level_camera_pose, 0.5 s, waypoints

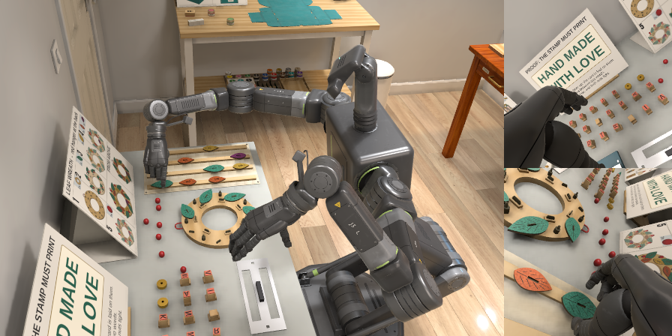R -255 1041 1250, 0 100 -2, 10 -2 -100, 28, tips 15 17 124, 15 77 125, 6 43 74, -10 41 66, -21 39 60. L 46 790 732, -2 100 0, 98 2 17, 96, tips 15 12 123, 21 -106 124, 4 -106 125, -13 -107 122, -28 -104 102. Base. Camera 1898, 2 62 78, 100 -3 0
R436760563500600498510498400028t500500500i500500500m500500500r500500500l500500500 L512697433498600500598502517096t500500500i500500500m500500500r500500500l500500500 B500500500

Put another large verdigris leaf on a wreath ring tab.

R436765562500600498510498400028t500501500i500499500
